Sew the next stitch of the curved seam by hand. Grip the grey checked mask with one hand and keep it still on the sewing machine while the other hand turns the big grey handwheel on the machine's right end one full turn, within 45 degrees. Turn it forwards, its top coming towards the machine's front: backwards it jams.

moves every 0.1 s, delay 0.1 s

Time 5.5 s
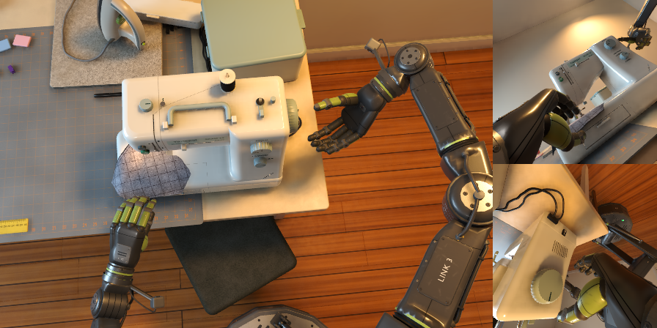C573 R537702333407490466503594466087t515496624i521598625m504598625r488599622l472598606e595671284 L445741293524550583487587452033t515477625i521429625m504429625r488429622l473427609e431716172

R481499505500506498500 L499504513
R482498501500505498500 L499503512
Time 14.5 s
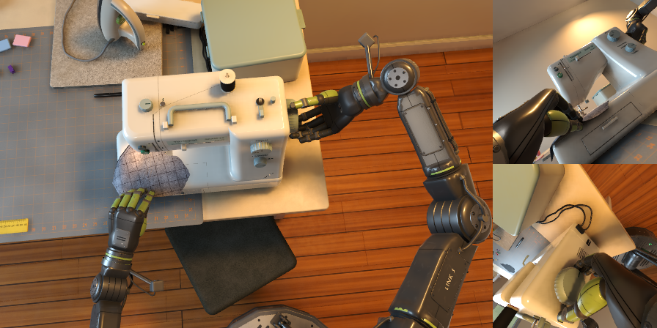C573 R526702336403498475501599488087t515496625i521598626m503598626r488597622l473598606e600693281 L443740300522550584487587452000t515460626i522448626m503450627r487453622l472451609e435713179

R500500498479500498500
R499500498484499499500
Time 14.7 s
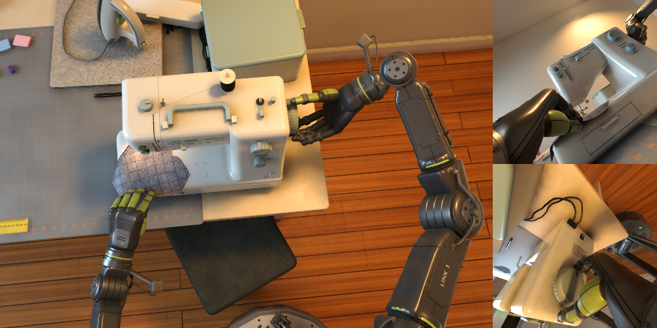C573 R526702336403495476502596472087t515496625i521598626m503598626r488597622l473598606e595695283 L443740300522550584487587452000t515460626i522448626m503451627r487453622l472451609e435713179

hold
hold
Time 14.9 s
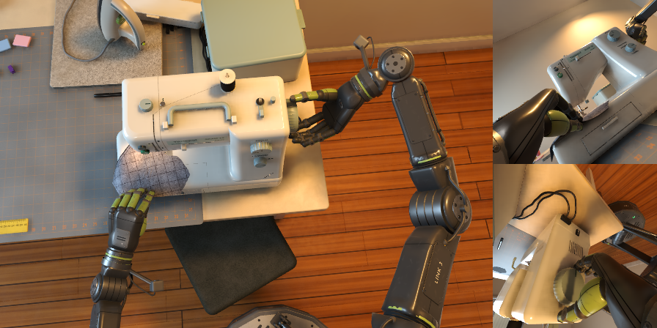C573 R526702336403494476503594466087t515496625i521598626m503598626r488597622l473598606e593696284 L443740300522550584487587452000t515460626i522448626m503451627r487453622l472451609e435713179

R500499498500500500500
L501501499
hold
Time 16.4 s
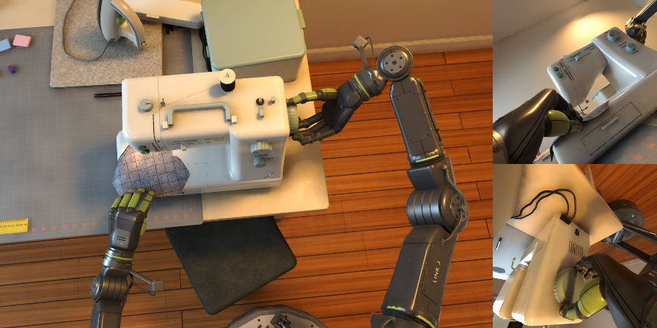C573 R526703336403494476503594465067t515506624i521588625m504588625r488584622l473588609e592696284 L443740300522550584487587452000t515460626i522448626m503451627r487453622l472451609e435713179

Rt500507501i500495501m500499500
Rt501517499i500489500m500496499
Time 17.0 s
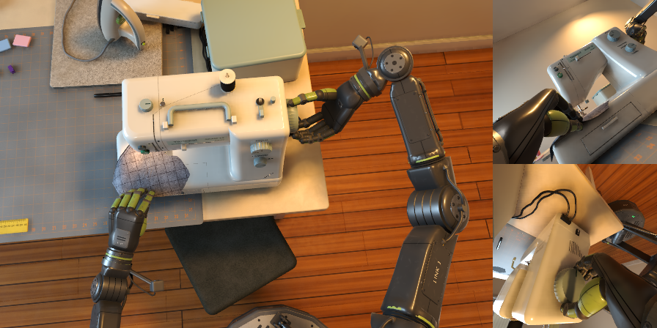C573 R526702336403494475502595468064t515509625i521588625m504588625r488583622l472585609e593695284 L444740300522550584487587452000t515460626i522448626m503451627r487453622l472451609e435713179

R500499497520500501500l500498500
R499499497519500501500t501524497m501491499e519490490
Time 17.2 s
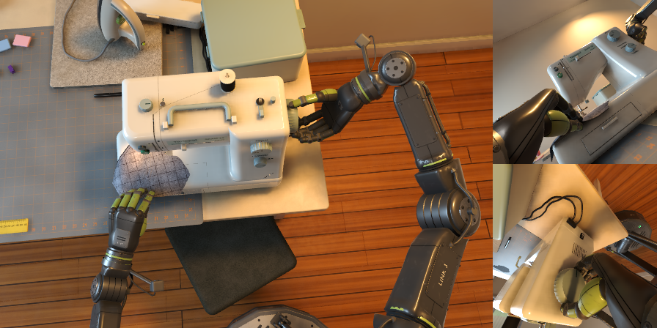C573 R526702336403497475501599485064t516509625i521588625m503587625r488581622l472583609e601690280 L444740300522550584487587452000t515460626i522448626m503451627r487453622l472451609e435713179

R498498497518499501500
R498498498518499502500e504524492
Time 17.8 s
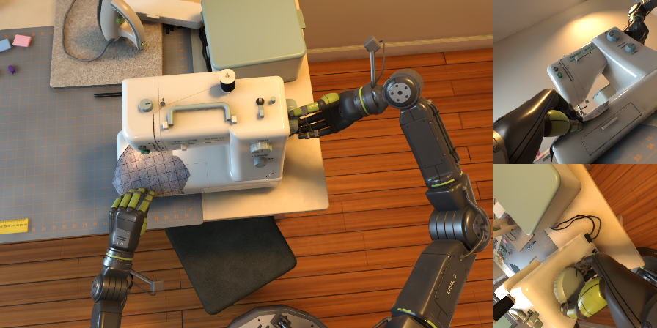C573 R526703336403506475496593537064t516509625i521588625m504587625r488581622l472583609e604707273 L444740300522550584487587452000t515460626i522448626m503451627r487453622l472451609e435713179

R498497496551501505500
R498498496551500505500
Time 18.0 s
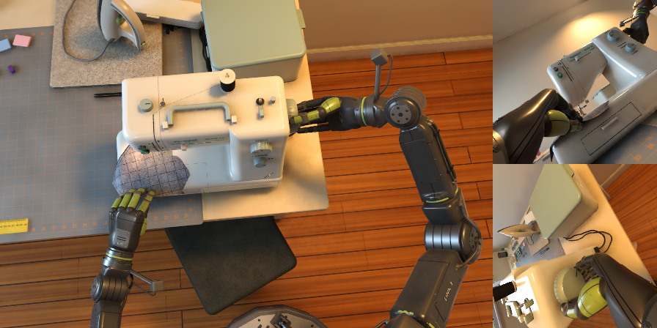C573 R526703336403511478495579560064t516509625i521588625m504588625r488581622l472583609e604713270 L444740300522550584487587452000t515460626i522448626m503450627r487453622l472451609e435713179

R498498496551500504500
R498498496550500505500 L500501499
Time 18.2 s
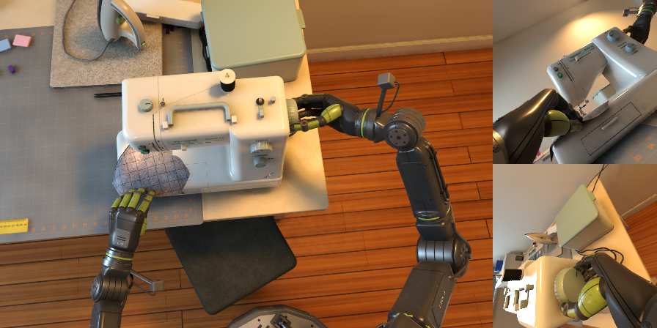C573 R526704336403516484492543590064t515509625i521588625m504588625r488581622l472583609e602728260 L444740300522550584487587452000t515460626i522448626m503451627r487453622l472451609e435713179

R498498497550500505500
R499498497548501505500
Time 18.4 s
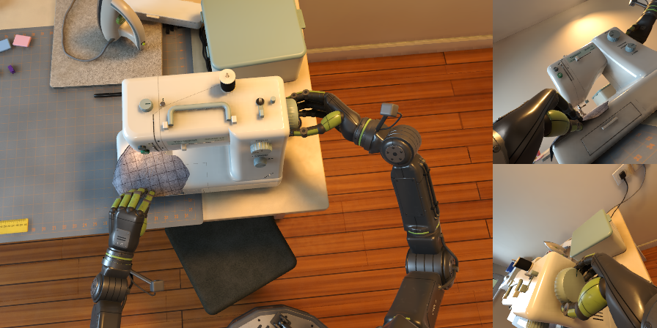C573 R526704336402518490491508599064t514510625i521589625m504588625r488581622l472583609e596737255 L444740300522550584487587452000t515460626i522448626m503451627r487453622l472451609e435713179

R499498498544501504500
R500499499543501504500e447528493
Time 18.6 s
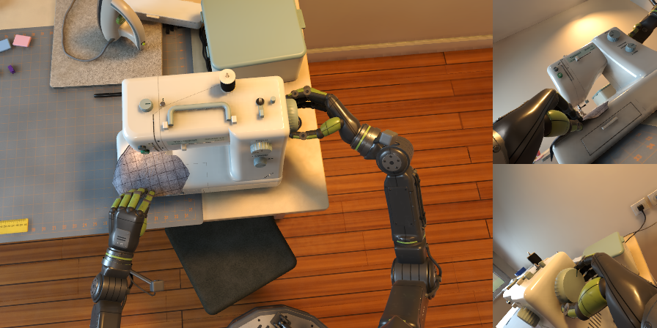C573 R526704336402518496492474596064t514509624i521588625m504588625r488581622l472583609e589743251 L444740300522550584487587452000t515460626i522448626m503450627r487453622l472451609e435713179

R501499499544501504500e433523501
R500500499545500504500 L500501499
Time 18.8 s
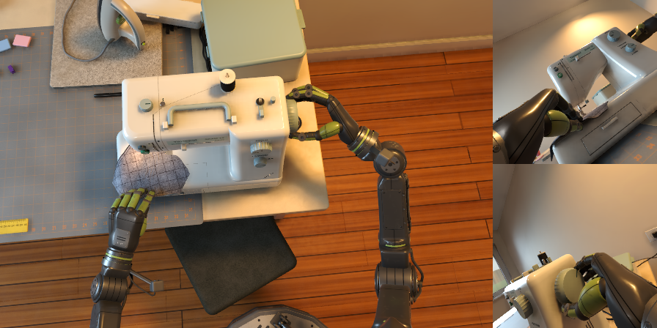C573 R525704336401516501492445583064t514509624i521588625m504588625r488581622l472583609e575749251 L444740300522550584487587452000t515460626i522448626m503450627r487453622l472451609e435713179

R500500499543500504500
R501500500537500504500
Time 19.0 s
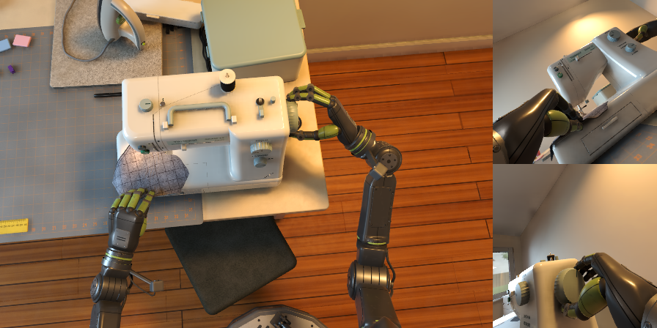C573 R525704336401512505494421561064t515509625i521588625m504588625r488581622l472583609e566749254 L443740300522550584487587452000t515460626i522448626m503450627r487453622l472451609e435713179

R501499500527501502500
R501499499518501501500
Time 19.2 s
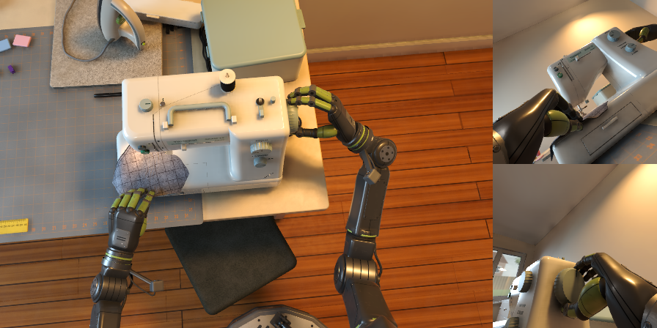C573 R525704336401507507496408540064t515509625i521588625m504588625r488581622l472583609e562747257 L443740300522550584487587452000t515460626i522448626m503450627r487453622l472451609e435713179

hold
hold
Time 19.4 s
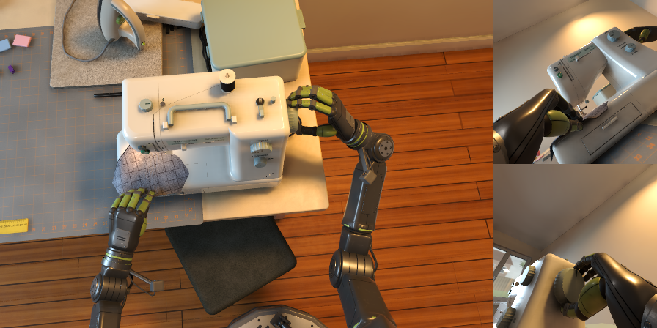C573 R525704336401506509497405530064t515509625i521588625m504588625r488581622l472583609e561746258 L443740300522550584487587452000t515460626i522448626m503450627r487453622l472451609e435713179

R501498499500500500500
hold
hold
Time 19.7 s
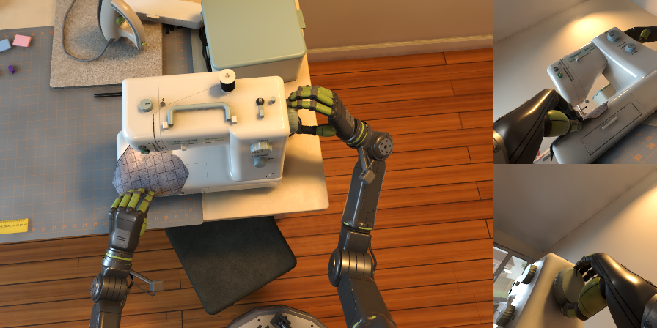C573 R525704336401505509497404529064t516509625i521588625m504587625r488581622l472583609e561746258 L443740300522550584487587452000t515460626i522448626m503451627r487453622l472451609e435713179

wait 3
L500499499500500500500
hold
Lt501484495
Rt499524497 Lt501483495i499509497m501505497
L500498499t501482494
Lt501481494i499510496m501506497
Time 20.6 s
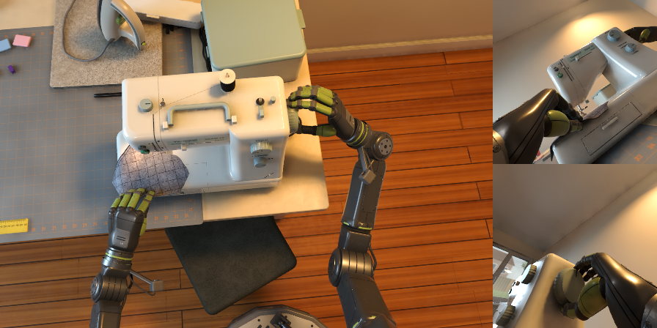C573 R525704336401505509497404529064t515509625i521588625m504587625r488581622l472583609e561746258 L443740300522550584487587452000t515460626i522448626m503451626r487453622l472451609e435713179

Lt501480493i498511496
L501499498t501479493
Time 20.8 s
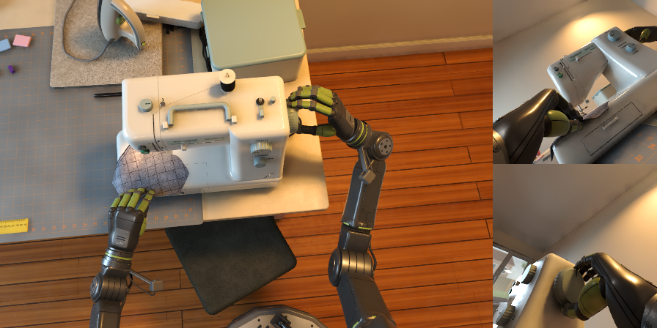C573 R525704336401505509497404529064t515509625i521588625m504587625r488581622l472583609e561746258 L443740300522550584487587452000t515459626i522447626m504451626r487453622l472451609e435713179

Rt500519498i500488500m501492499 Lt501479493
Rt500507500i500495500m500497500 Lt501487496i500505498m500500498r499494501l499495501
Rt500499500i500501500m500501500r500501500l500501500 Lt500506499i500490501m500486500r499486501l498486501
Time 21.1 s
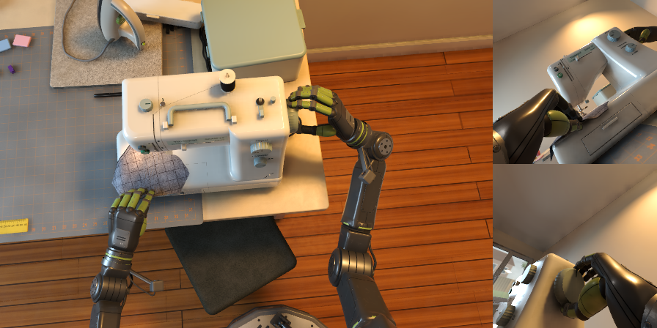C573 R525704336401505509497404529064t515508624i521588625m504588625r488581622l472583609e561746258 L443740300522550584487587452000t515459626i521447626m503451626r487453622l472451609e435713179

Rt500497500i500503500m500503500r500503500l500503500 Lt501516499i500479499m500476499r500477501l500474500
Rt500496500i500505500m500505500r500506500l500505500 Lt501522498i499478500m501479500r500479499l501480499
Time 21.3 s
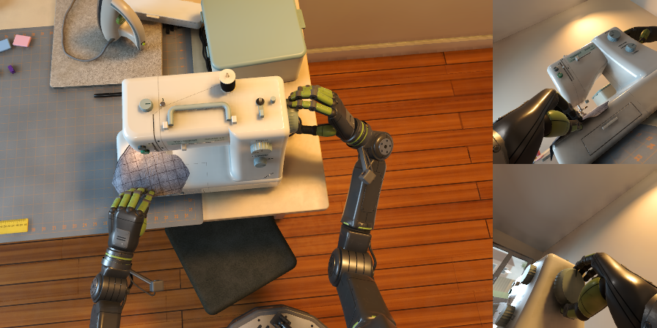C573 R525704336401505509498404529067t515506625i521589625m504588626r488581622l472583609e561746258 L443740300522550584487587452001t515461626i521445627m503443626r487444623l471442610e435713179

Rt500484499i500514500m500515500r500519500l500514496 Lt500519499i500483499m501486500r501486499
Rt500484499i500510501l500514495 Lt499510499i500493499m500495500r501493499l501494499
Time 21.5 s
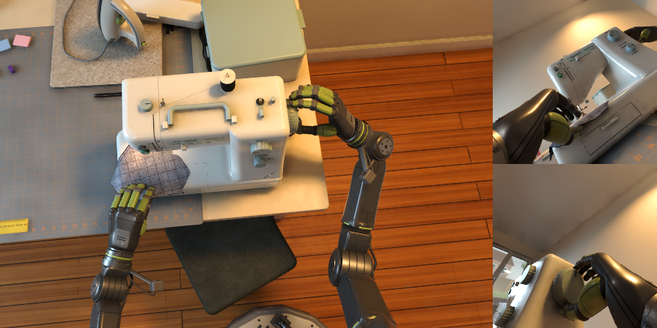C573 R525704337401505509498404529071t515505624i521591625m504590626r488584622l472586609e561746258 L444740300522550584487587452026t516472625i521432627m504430626r487432623l471428610e435713179

Rt500489499i500506500r500512499
Ri500502499r500507500 Li500500499
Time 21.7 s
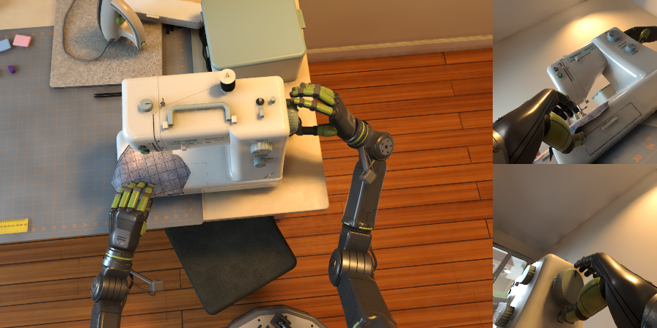C573 R525704337401505509497404529096t515491624i521601626m504603626r488599622l472598605e561746258 L444740300522550584487587452041t515481624i521425626m504425626r488425622l472424609e435713179

Rr500504500
Rl500501500
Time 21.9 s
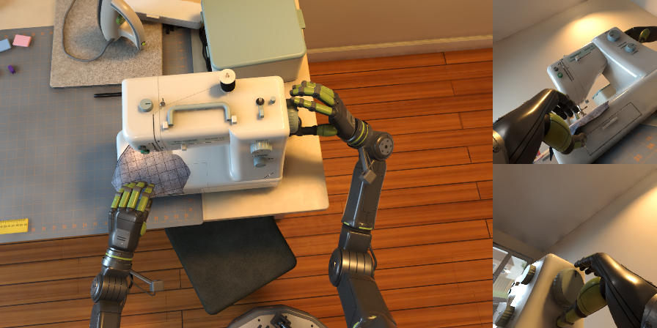C573 R525704337401505509497404529096t515490624i521601626m504604626r488603622l472600604e561746258 L444740300522550584487587452042t515482624i521425626m504425626r488425622l472422609e435713179

hold
Ri500504499l500502499
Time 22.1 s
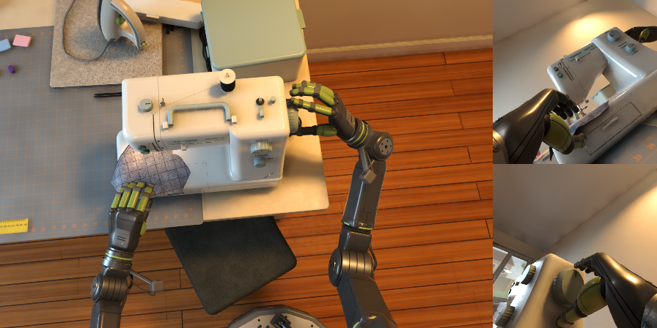C573 R525704336401506509497404529096t515490624i521599626m504604626r488604622l472601604e561746258 L444740300522550584487587452042t515482624i521425625m504425626r488425622l472422609e435713179

Rl500502499
hold
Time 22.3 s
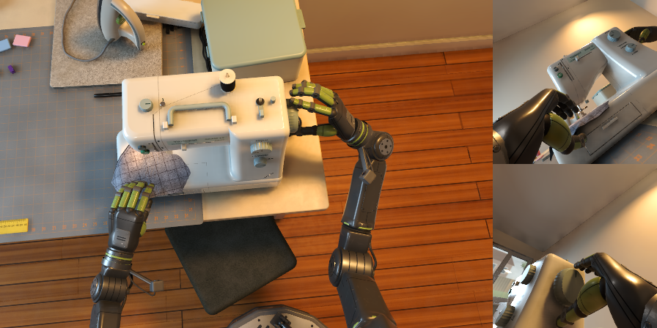C573 R525704336401506509497404529096t515490624i521601626m504604626r488604622l472601604e561746258 L443740300522550584487587452042t515482624i521425625m504425626r488425622l472422609e435713179

R504499498
R509499497 L500499498
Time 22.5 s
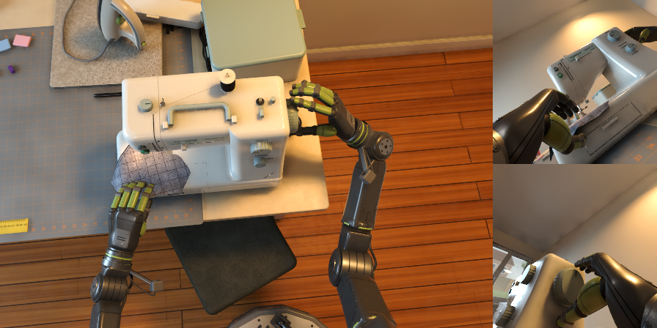C573 R525704336401506509497404529096t515490624i521603625m504604626r488604622l472602604e561746258 L443740300522550584487587452042t515482624i521425625m504425626r488425622l472422609e435713179

R517498496 L501500492
R522498494 L501500484
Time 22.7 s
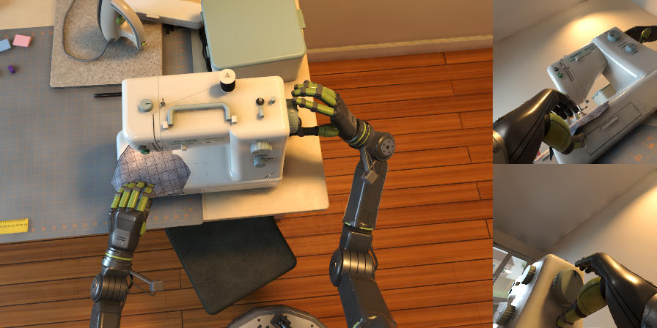C573 R528704336401505509497404529096t515490624i521603625m504604626r488604622l472603603e563746258 L444740300522550584487587452042t515482624i521425625m504425626r488425622l472422609e434714177

R524498491 L502498473
R525498489 L503495464
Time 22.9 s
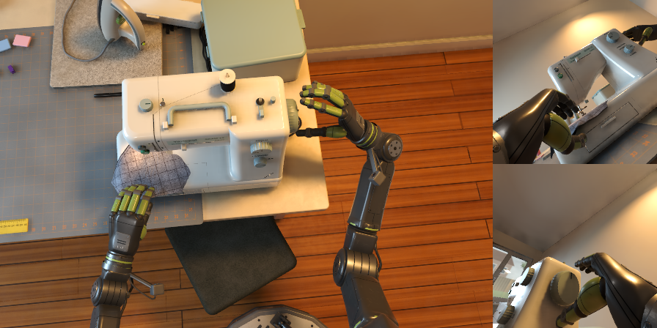C573 R532704335401506509497404529096t515490624i521603625m504604626r488604622l472603603e564746258 L444741297522550584487587452042t515482624i521425625m504425626r488425622l472422609e432715175

R525498487 L503492459
R524499485 L503489461
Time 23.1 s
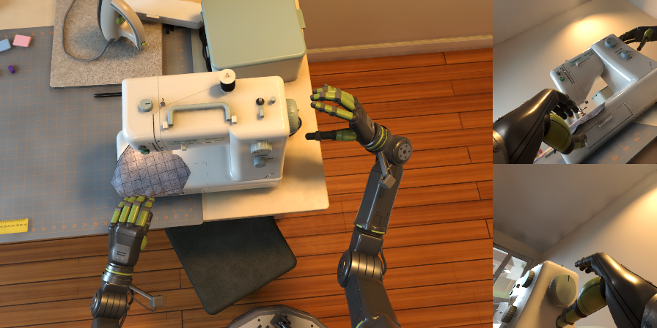C573 R538704333401505509497404529096t515490624i521603625m504604626r488604622l472603603e569747256 L444740288522550584487587452042t515482624i521425625m504425626r488425622l472422609e426718162

R518499486 L503489468
R512499490 L503491476
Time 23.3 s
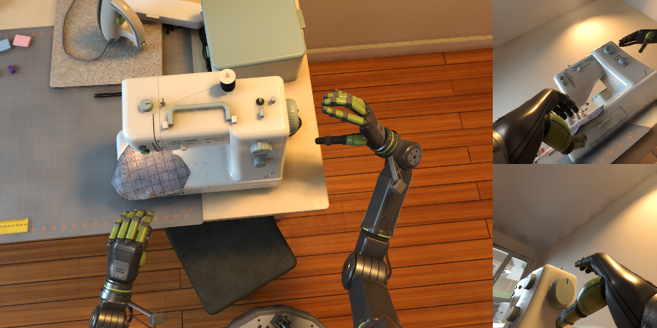C573 R542704330401505509498404529096t515490624i521603625m504604626r488604622l472603603e570747255 L445738281522550584487587452042t515482624i521425625m504425626r488425622l472422609e424719157

R506499494 L501495487
L500498495
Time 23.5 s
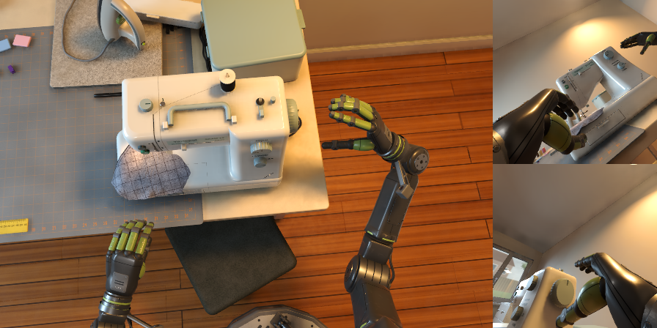C573 R545704328401505509498404529096t515490624i521603625m504604626r488604622l472603603e571748253 L445736276522550584487587452042t515482624i521425625m504425626r488425622l472422609e422719152

hold
hold
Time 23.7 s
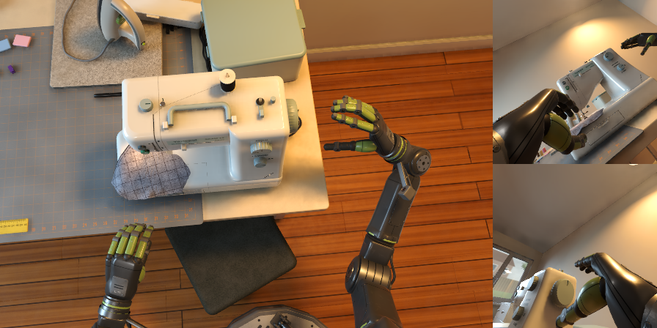C573 R546704328401505509498404529096t515490624i521603625m504604626r488604622l472603603e571748253 L446736275522550584487587452042t515482624i521425625m504425626r488425622l472422609e422719151

hold
hold
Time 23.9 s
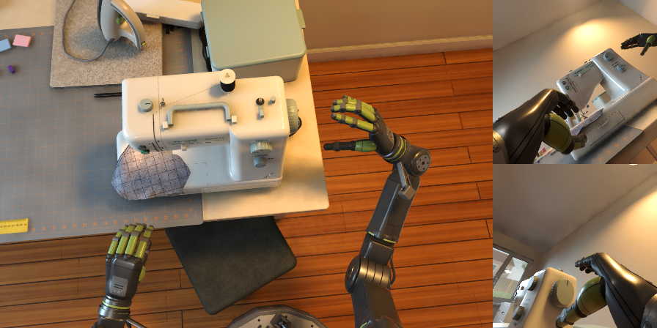C573 R546704328401505509498404529096t515490624i521603625m504604626r488604622l472603603e571748253 L446736275522550584487587452042t515482624i521425625m504425626r488425622l472422609e422719151

R500498499
hold
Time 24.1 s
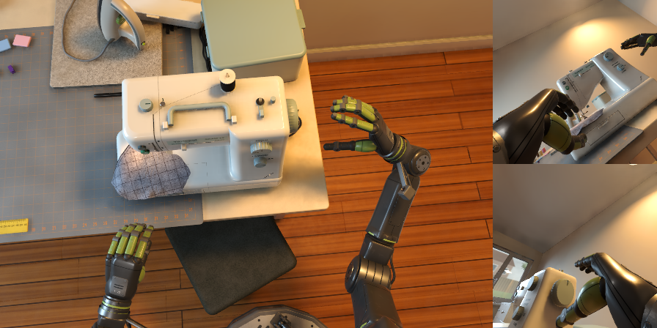C573 R546704328401505509498404529096t515490624i521603625m504604626r488604622l472603603e571748253 L445736275522550584487587452042t515482624i521425625m504425626r488425622l472422609e422719151

hold
hold
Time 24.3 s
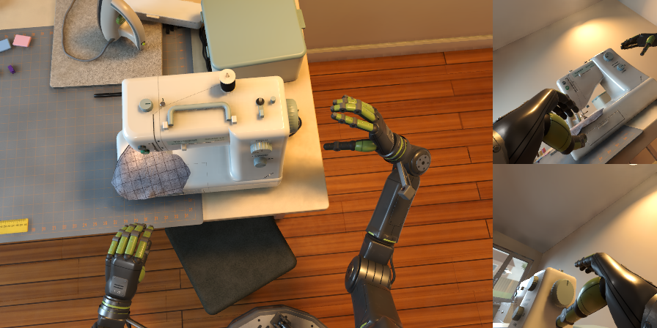C573 R546704328401505509498404529096t515490624i521603625m504604626r488604622l472603603e571748253 L445736275522550584487587452042t515482624i521425625m504425626r488425622l472422609e422719151

hold
hold
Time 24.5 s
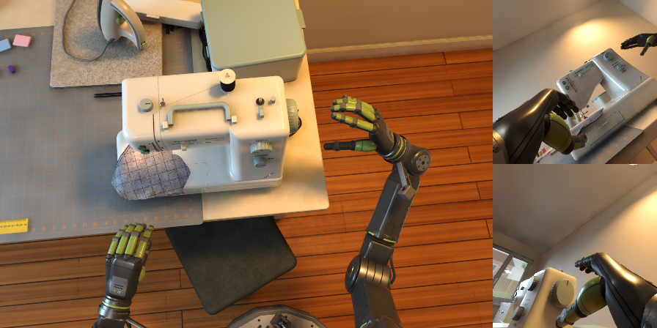C573 R546704328401505509498404529096t515490624i521603625m504604626r488604622l472603603e571748253 L445736275522550584487587452042t515482624i521425625m504425626r488425622l472422609e422719151

done
